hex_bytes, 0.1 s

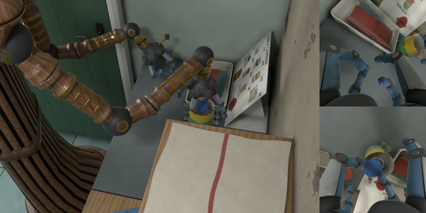R 111 1203 1052, 0 100 -1, 56 1 83, 55, tips 0 -38 174, 116 0 177, 0 37 173, -116 0 177. L -27 1249 1324, 62 74 -27, 65 -67 -36, 28, tips 0 20 172, 34 0 132, 0 -27 179, -34 0 132. Base. Camera 2155, -5 75 66, 100 6 0

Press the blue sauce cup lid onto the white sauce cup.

81E840825800800800CB7800800800800800800800800800800800800800800800800800800DD4800800800800800800800800800800800800800800800
